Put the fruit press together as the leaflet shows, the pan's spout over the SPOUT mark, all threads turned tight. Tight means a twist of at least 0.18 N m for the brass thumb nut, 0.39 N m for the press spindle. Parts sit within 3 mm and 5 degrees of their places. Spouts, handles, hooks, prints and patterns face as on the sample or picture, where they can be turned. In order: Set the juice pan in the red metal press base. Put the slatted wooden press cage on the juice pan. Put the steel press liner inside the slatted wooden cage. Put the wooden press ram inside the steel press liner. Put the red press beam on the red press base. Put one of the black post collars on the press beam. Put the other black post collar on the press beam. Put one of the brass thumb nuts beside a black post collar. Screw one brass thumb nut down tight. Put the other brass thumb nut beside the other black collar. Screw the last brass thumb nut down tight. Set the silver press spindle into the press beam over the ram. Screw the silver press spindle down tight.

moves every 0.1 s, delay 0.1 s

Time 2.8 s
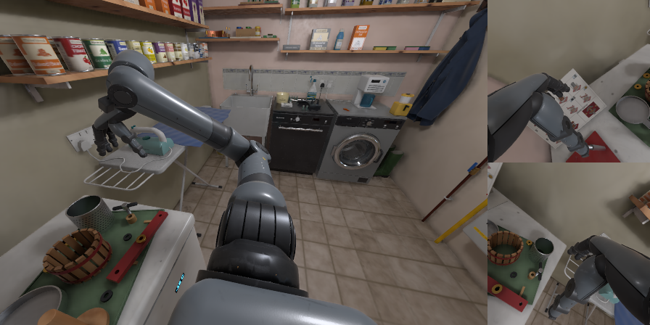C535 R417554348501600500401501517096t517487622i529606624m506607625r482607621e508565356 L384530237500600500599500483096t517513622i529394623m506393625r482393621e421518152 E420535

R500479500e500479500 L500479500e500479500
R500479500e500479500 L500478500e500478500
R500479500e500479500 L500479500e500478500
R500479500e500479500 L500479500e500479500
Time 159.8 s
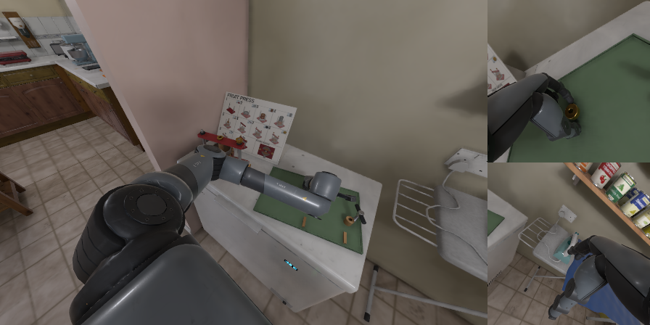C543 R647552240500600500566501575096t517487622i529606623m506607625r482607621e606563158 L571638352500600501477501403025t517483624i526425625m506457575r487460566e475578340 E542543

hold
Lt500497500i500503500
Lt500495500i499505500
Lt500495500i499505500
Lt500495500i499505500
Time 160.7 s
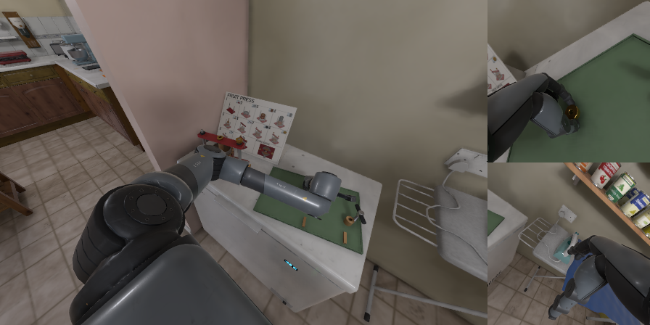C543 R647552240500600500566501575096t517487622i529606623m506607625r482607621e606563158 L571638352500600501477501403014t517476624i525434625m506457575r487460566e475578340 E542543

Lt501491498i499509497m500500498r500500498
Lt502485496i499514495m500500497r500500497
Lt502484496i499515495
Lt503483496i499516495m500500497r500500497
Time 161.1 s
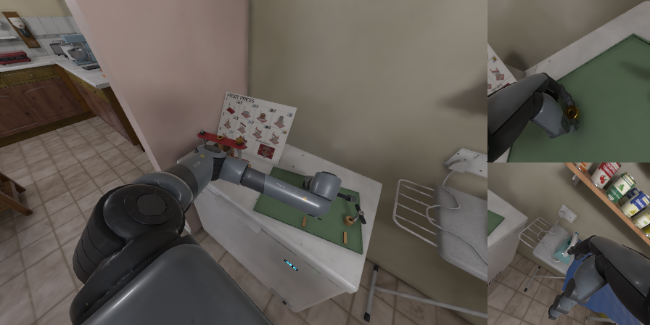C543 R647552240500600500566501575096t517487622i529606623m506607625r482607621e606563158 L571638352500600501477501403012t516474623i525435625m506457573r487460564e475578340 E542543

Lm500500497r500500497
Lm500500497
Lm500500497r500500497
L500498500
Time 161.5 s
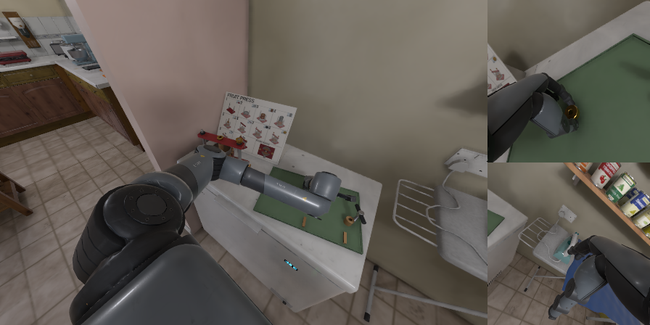C543 R647552240500600500566501575096t517487622i529606623m506607625r482607621e606563158 L571638352500600501477501403012t515474623i525436625m506456569r487460561e475578340 E542543

L500489500m500500497r500499497
L499478501
L494469503m500500497r500499498e493485507
L488465505
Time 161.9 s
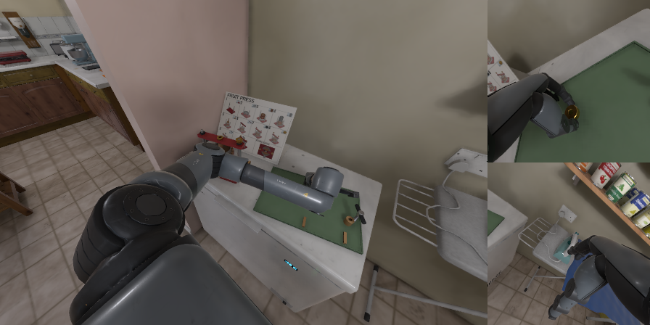C543 R647552240500600500566501575096t517487622i529606623m506607625r482607621e606563158 L571631352500600501477501403012t515474623i525436625m506456566r487459558e474577340 E542543

L480466510500498500500
L471471514500496500500m500499499r500499499
L464475517499492500500
L461476519499488501500e471485503
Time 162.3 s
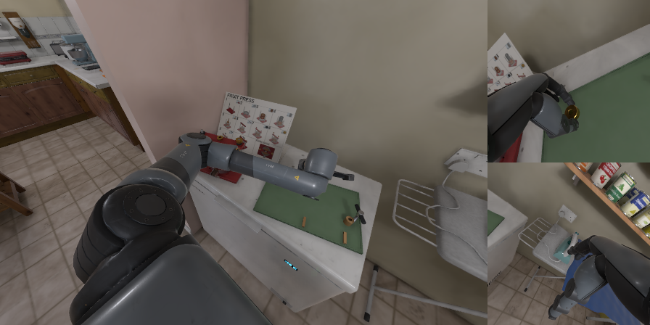C543 R647553240500600500566501575096t517487622i529606623m506607625r482607621e606563158 L560617357501600501481501402012t515474623i525436625m506456564r487458557e466570344 E542543

L460477520500486501500e472483502
L460477520500486500500e471482500
L459477520500486500500
L459477520500486501500
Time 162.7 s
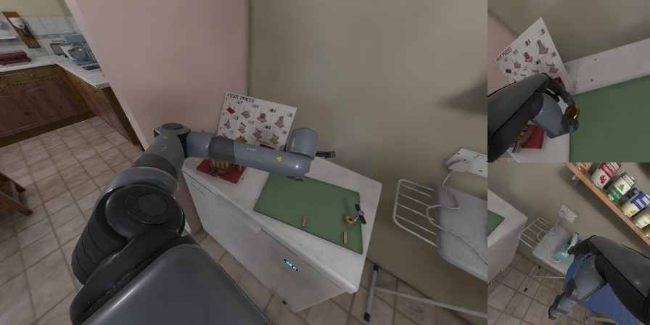C543 R647552240500600500566501575096t517487622i529606623m506607625r482607621e606563158 L543607366501600500502500400012t515474623i525436625m506456564r486458556e452563344 E542543

L459477520500486501500
L460477520500487501500
L460477520500487501500
L461477519500486500500t505484496e476476491
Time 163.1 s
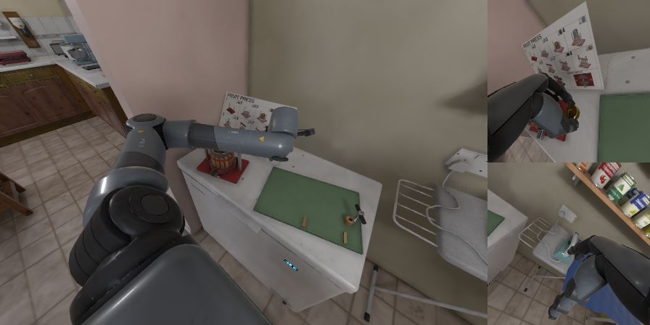C543 R647552240500600500566501575096t517487622i529606623m506607625r482607621e606563158 L524597375501600501522500403012t515474623i525436625m506456564r486458556e440555342 E542543

L460477520500486500500e477474489
L459477520500487501500e479476488
L459479520500486501500e480477487
L459481521500486500500e483475486
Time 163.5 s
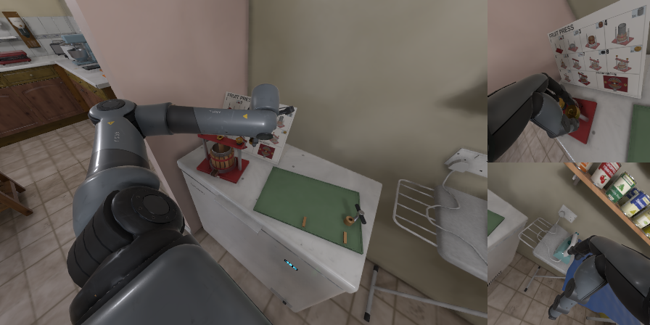C543 R647552240500600500566501575096t517487622i529606623m506607625r482607621e606563158 L506587384500600501542500409012t517474624i525435625m506456564r486458556e429544337 E542543

L458483521500487500500
L456485521500487501500
L456488522500486500500
L456492522500486500500
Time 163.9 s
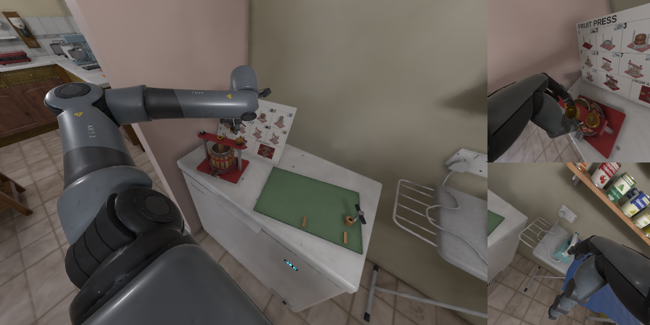C543 R647552240500600500566501575096t517487622i529606623m506607625r482607621e606563158 L487580393500600501560500420012t517474624i525435625m506456564r486458556e422533330 E542543

L455496522500486500500
L455500522500486501500
L456503522500487501500
L457506521500488500500
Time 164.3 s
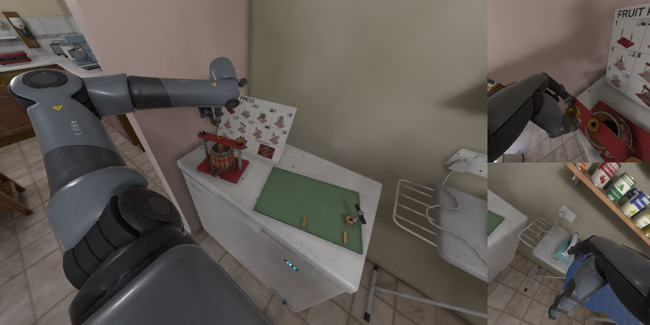C543 R647552240500600500566501575096t517487622i529606623m506607625r482607621e606563158 L467579403500600500576500435012t517474624i525435625m506456564r486458556e418527325 E542543

L464510518500491500500
L472513514500495500500
L484515508501498500500
L495515502501499501500
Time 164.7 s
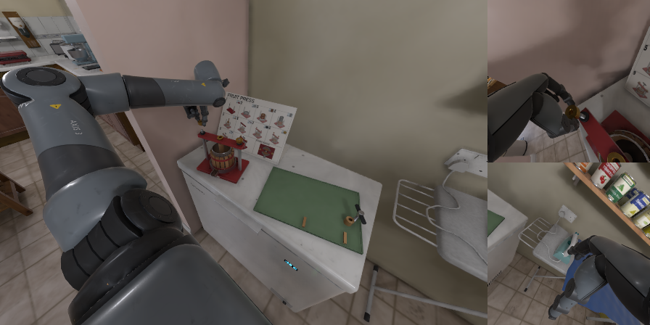C543 R647552240500600500566501575096t517487622i529606623m506607625r482607621e606563158 L453584410501600500583499444012t517474624i525435625m506456564r486458556e417525323 E542543

L500509500
hold
L500500500
hold
hold
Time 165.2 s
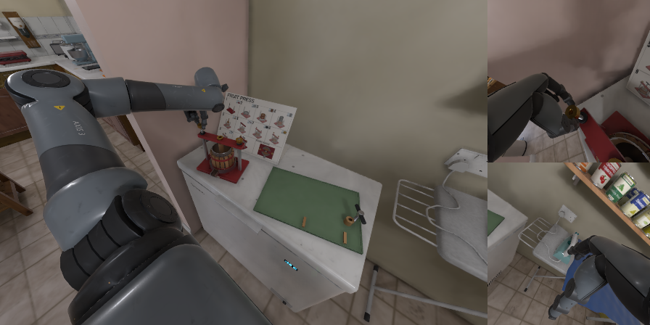C543 R647552240500600500566501575096t517487622i529606623m506607625r482607621e606563158 L452587410500600500583500444012t517474624i525435625m506456564r486458556e417526323 E542543

L500501500
L500504500
L500505500
L500505500
L500505500
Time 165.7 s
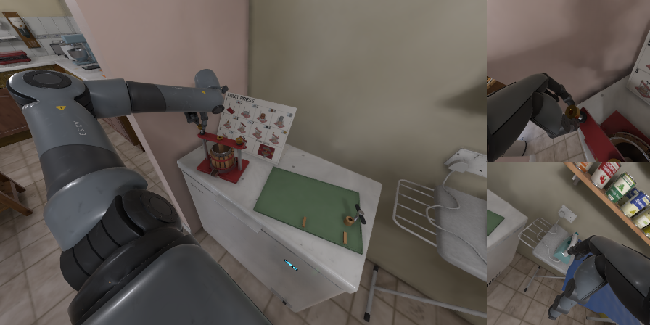C543 R647552240500600500566501575096t517487622i529606623m506607625r482607621e606563158 L452588410500600500583500444012t517474624i525435625m506456564r486458556e417527324 E542543

L500505500
L500505500499500500500
L500507500
L500500501500500500500
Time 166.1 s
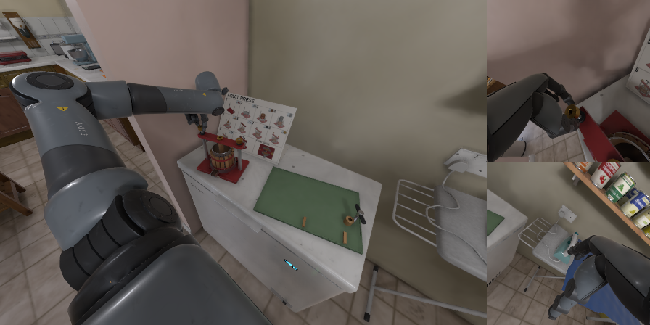C543 R647552240500600500566500575096t517487622i529606623m506607625r482607621e606563159 L452590411500600500583500444012t517474624i525435625m506456564r486458556e417528325 E542543

L499495501
hold
hold
hold
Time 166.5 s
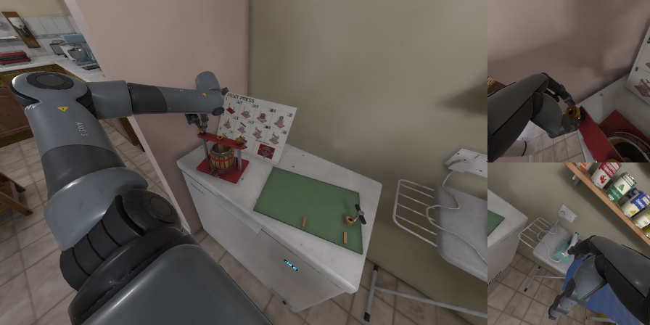C543 R647552240500600500566501575096t517487622i529606623m506607625r482607621e606563158 L452590410500600500583500444013t517474624i525436625m506456564r486458556e417527324 E542543

hold
L500496500
L499492500
hold
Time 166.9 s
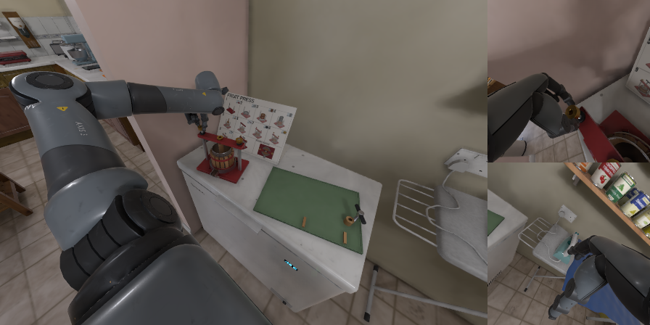C543 R647552240500600500566501575096t517487622i529606623m506607625r482607621e606563158 L452589410500600500583500444013t517474624i525436625m506456564r486458556e417527324 E542543

L500498499
hold
hold
L500500500499500500500
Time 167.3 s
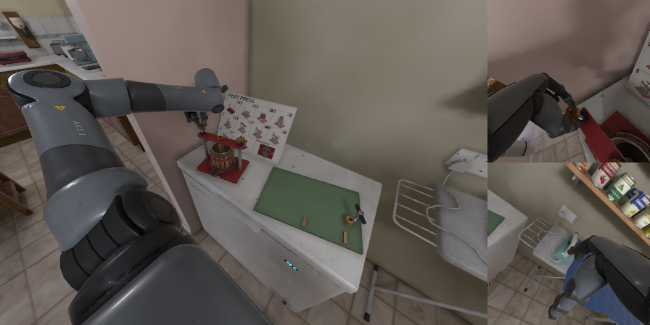C543 R647552240500600500566501575096t517487622i529606623m506607625r482607621e606563158 L452588410500600500583500444013t517474624i525436625m506456564r486458556e417527324 E542543

L501501501498500502500
L503503502498500504500
L503505501
L501505500499500502500
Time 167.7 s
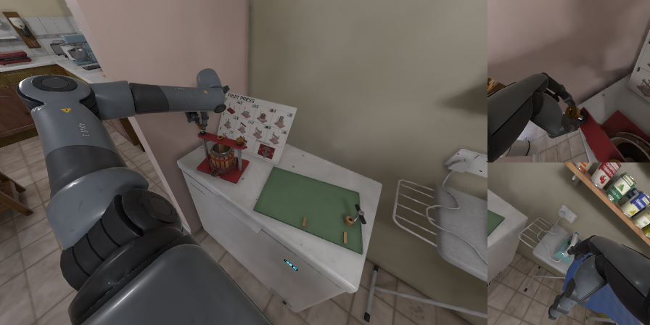C543 R647552240500600500566501575096t517487622i529606623m506607625r482607621e606563158 L452588411497600498583501444013t517474624i525436625m506456564r486458556e418530326 E542543

L500505499
L500505500
L500505500
L500505500
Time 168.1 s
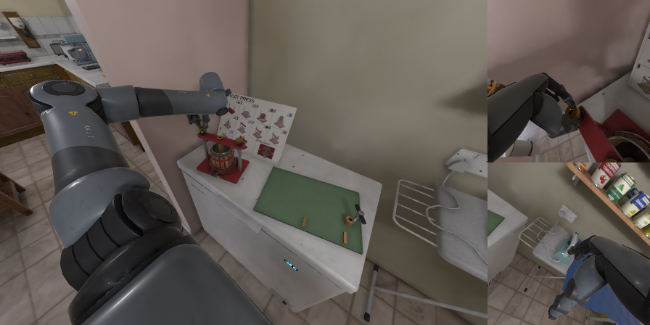C543 R647552240500600500566501575096t517487622i529606623m506607625r482607621e606563158 L453591411495600497583502444013t517474624i525436625m506456564r486458556e418532327 E542543

L500505500
L500505500
L500500501
hold
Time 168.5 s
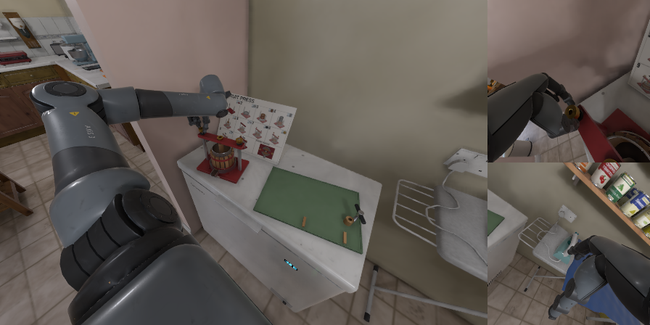C543 R647552240500600500566501575096t517487622i529606623m506607625r482607621e606563159 L452592411495600498583503444012t517474624i525436625m506456564r486458556e418532327 E542543

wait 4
Lt503485496i499514495
Lt501493499i499506498
Lt500501500i500499500
hold
Lt500501500i500498500
L500501500t501502500i500498500
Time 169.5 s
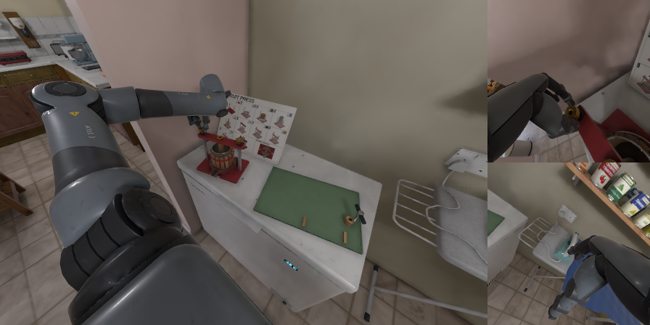C543 R647552240500600500566501575096t517487622i529606623m506607625r482607621e606563158 L453592411495600497583502444015t516476624i525434625m506456564r486458556e418532327 E542543

Lt501504500i501496500
Lt501509500i501491500m500501505r500501504
Lt501506500m500500506r500502506
Lt500503500m500500506r500503507
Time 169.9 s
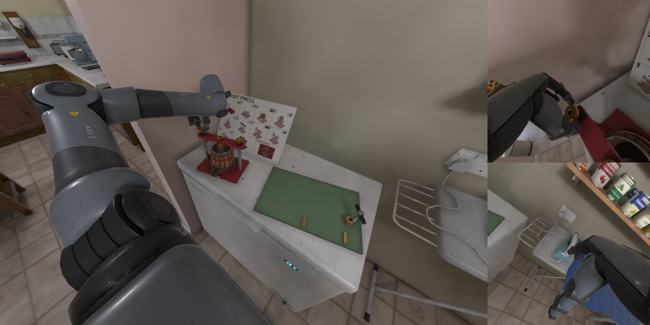C543 R647552240500600500566501575096t517487622i529606623m506607625r482607621e606563158 L453592411495600497583502444024t517482624i526428625m506456566r487458558e418532327 E542543

Lm500500506r500501506
Lt500499500m500500505r500500504
Lr500499503
Lm500500502
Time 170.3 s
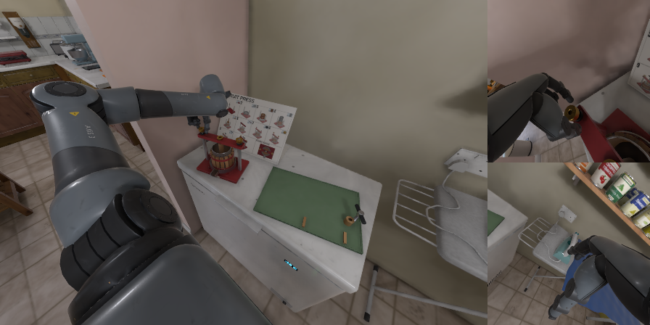C543 R647552240500600500566501575096t517487622i529606623m506607625r482607621e606563158 L453592411495600497583502444027t517483624i526424625m506456574r487460565e418532327 E542543

Lr500500501
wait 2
L508499497500500499500
L516499495501500498500
L521499496
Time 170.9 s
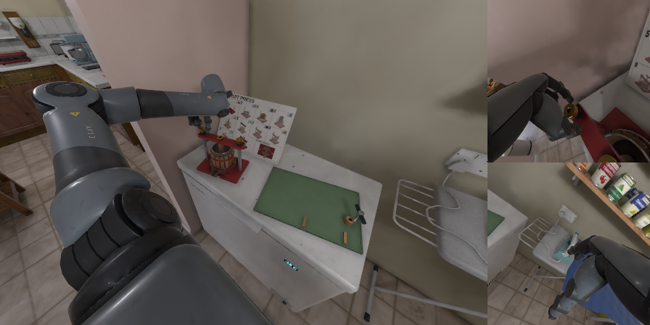C543 R647552240500600500566501575096t517487622i529606623m506607625r482607621e606563158 L455592410496600497583501444026t517483624i526424625m506456575r487460567e419532327 E542543

L521500496501500499500i500501500
L517501490501500498500i500505500
L509500482
L497499478501500498500i500503500
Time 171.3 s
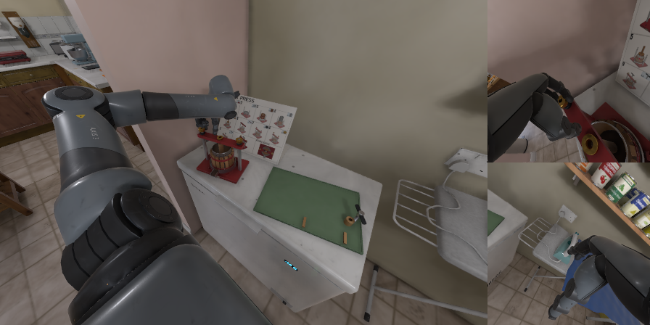C543 R647552240500600499566501575096t517487622i529606623m506607625r482607621e606563158 L463592407499600499583501444026t517483624i526424625m506456575r487460567e420534328 E542543

L486500479i500502499
L477500486
R498499501 L474501496
L479502509i501494501
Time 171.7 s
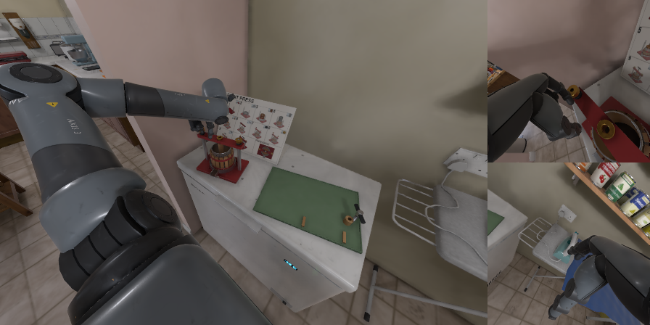C543 R647553240500600500566501575096t517487622i529606623m506607625r482607621e606563159 L457591400500600501583501444024t517483624i526430624m506456575r487460567e416524322 E542543

L489502518
R501500500 L503501522
L513499521
L521499513
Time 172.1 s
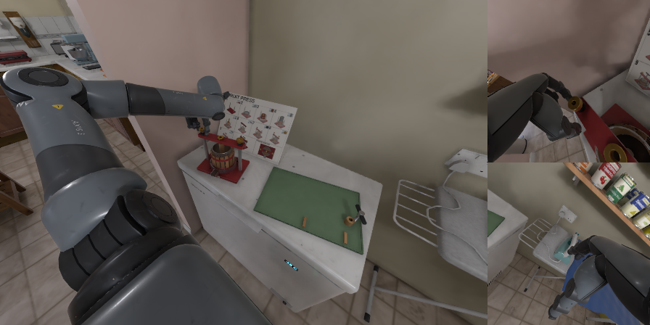C543 R647552240500600500566500575096t517487622i529606623m506607625r482607621e606563158 L455592407500600500583500445027t517483624i526422625m506456575r487460567e417525323 E542543

L525499503i500504500
R501501499 L521500492i500506500
L512500483
L498499478i500501500
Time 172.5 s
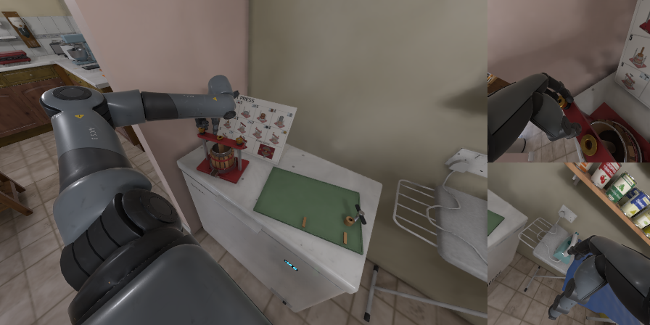C543 R647553240500600499566501575096t517487622i529606623m506607625r482607621e606563158 L463592407500600500583500444026t517483624i526425625m506456575r487460567e419534328 E542543

R499499500 L487499479
L478501485
R498499501 L474502495i501495500
R498499502 L478502507
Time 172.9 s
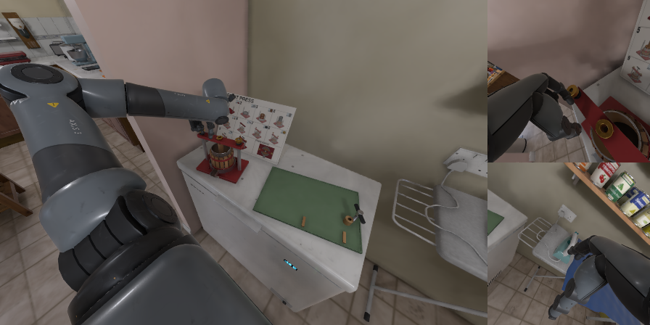C543 R647553240500600500566501575096t517487622i529606623m506607625r482607621e606563159 L458592400500600501583501444024t517483624i526429625m506456575r487460567e416524322 E542543

L486501517i501493500
L500501522i500499500
R501501499 L512500522
L520499514
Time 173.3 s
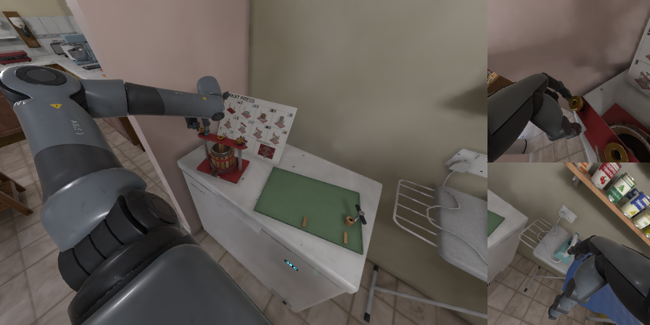C543 R647552240500600500566501575096t517487622i529606623m506607625r482607621e606563158 L454592407500600500583500445027t517483624i526422625m506456575r487460567e417525322 E542543

L524499504i500504500
R501500499 L521500493i500505500
L513500484i500506500
L500499479
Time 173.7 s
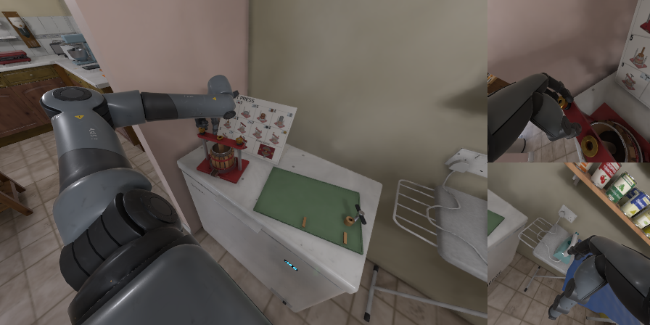C543 R647553240500600499566501575096t517487622i529606623m506607625r482607621e606563158 L463592407500600500583500444026t517483624i526425625m506456575r487460567e419535328 E542543

L489500478
L480501484
R498499501 L474501493i500497500
L477501505i501495500
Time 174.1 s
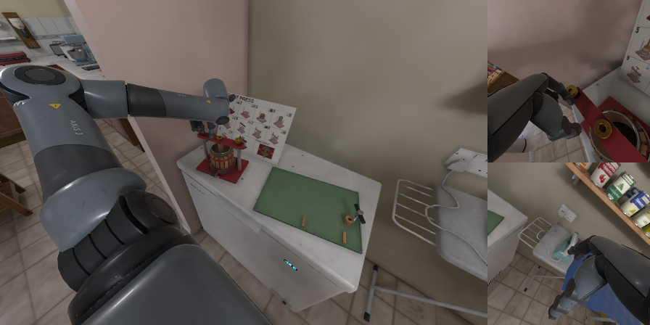C543 R647553240499600500566501575096t517487622i529606623m506607625r482607621e606563159 L458592400500600501583500444023t517483624i526431625m506456575r487460567e417525323 E542543

L485501516i501494500
R500500501 L499502521
L511500522
L520499516
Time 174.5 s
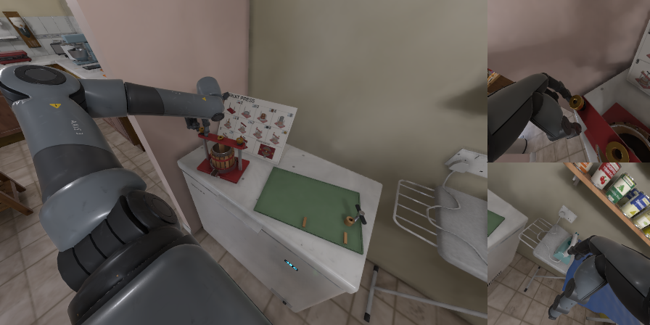C543 R647552240500600500566500575096t517487622i529606623m506607625r482607621e606563158 L454592406500600500583500445027t517483624i526423625m506456575r487460567e417524322 E542543

R502501499 L525499507
L522500495i500504500
L515499485i500505500
R499499499 L502499479
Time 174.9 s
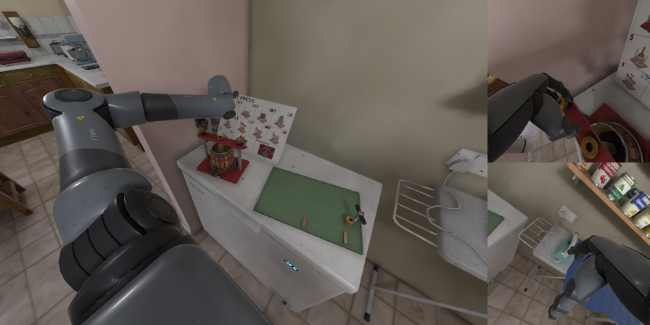C543 R647553240500600499566501575096t517487622i529606623m506607625r482607621e606563158 L462593407500600500583500444026t517483624i526424625m506456575r487460567e419535328 E542543

L490500478i500501500
L480501483
L475501491i501496501
R499499502 L476502504i501494501
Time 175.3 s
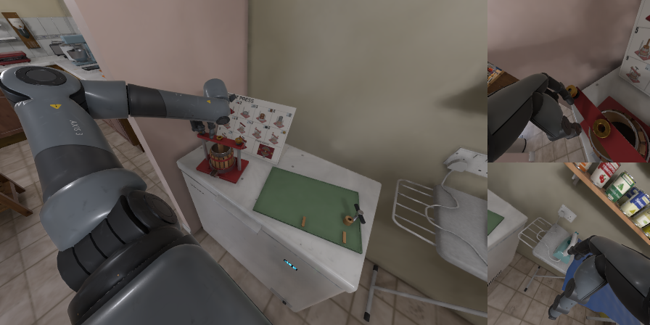C543 R647553240499600500566501575096t517487622i529606623m506607625r482607621e606563159 L458592400500600501583501444023t517483624i526430624m506456575r487460567e416525323 E542543

L483502515i501493501
R500500502 L497501521i500498500
R500501500 L510500522
L518499516i500502500
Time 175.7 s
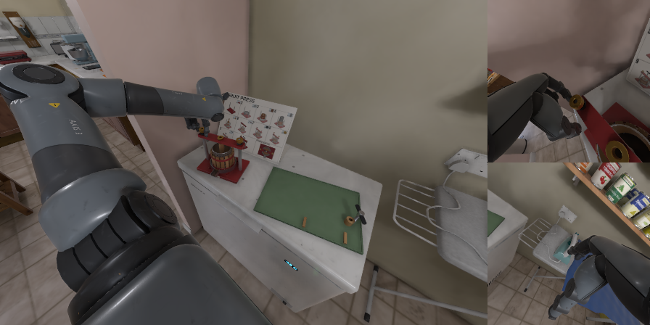C543 R647552240500600500566501575096t517487622i529606623m506607625r482607621e606563158 L454593406500600500583500444027t517483624i526422625m506456575r487460567e417524322 E542543

L523499508
R501500498 L523500497i500506499
L517499487
L505499480i500505499
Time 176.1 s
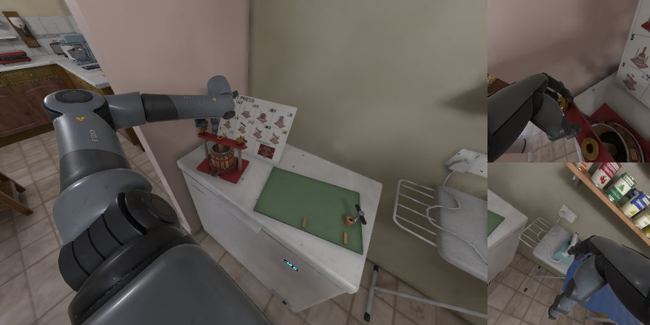C543 R647552240500600499566501575096t517487622i529606623m506607625r482607621e606563158 L462593408500600500583500444026t517483624i526425625m506456575r487460567e419536328 E542543

L492499478i500500501
R499499500 L481501482i500498501
L476501489
R499499502 L476502502i501493500
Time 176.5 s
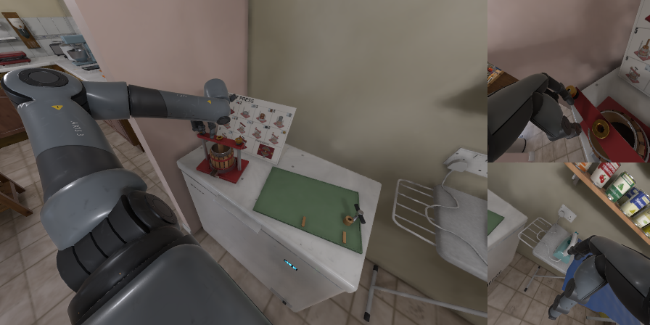C543 R647553240499600500566501575096t517487622i529606623m506607625r482607621e606563159 L459592400500600501583501444023t517483624i526430625m506456575r487460567e417526323 E542543

R499500503 L482502514i501493500
L494501521
R500501500 L507500522
R501500499 L517500517
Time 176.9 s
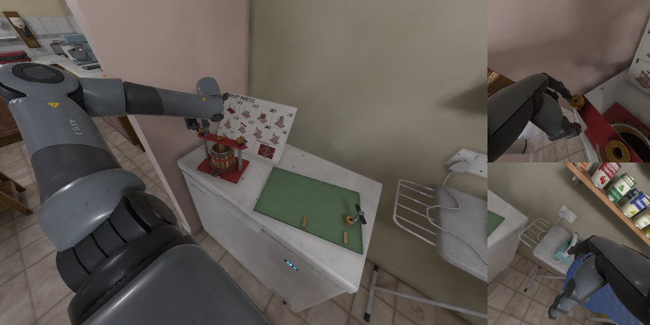C543 R647552240500600500566501575096t517487622i529606623m506607625r482607621e606563158 L454593406500600500583500444027t517483624i526422625m506456575r487460567e417524321 E542543

R501500499 L523499509
L522499498i500503500
L517499489i500505500e502500502
L506499481i500505500e497484493
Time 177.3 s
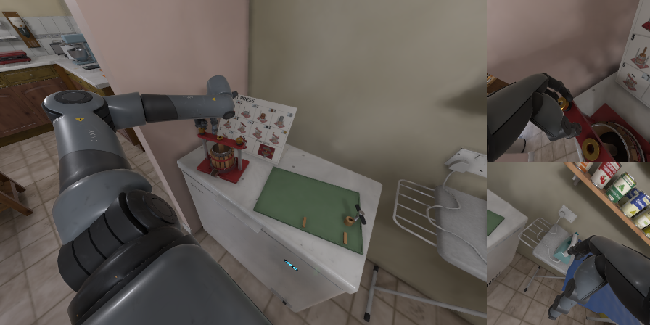C543 R647552240500600499566501575096t517487622i529606623m506607625r482607621e606563158 L462593408500600500583500444027t517483624i526422625m506456575r487460567e419536328 E542543

L494500478
L483501480
L476501487i500498500
R498499501 L475502500i501495501
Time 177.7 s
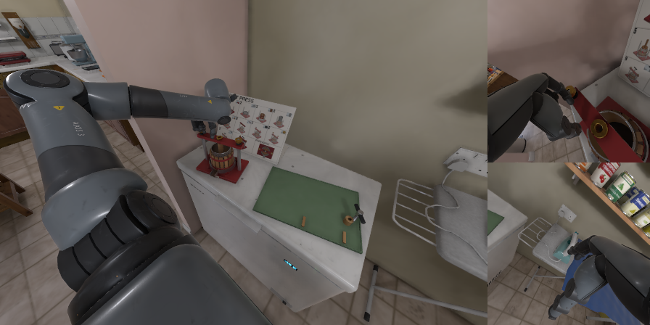C543 R647553240499600500566501575096t517487622i529606623m506607625r482607621e606563159 L459592400500600501583501444024t517483624i526430625m506456575r487460567e417526323 E542543

L480502512i501494501
L493501520
L506501522i500499500
L516500518
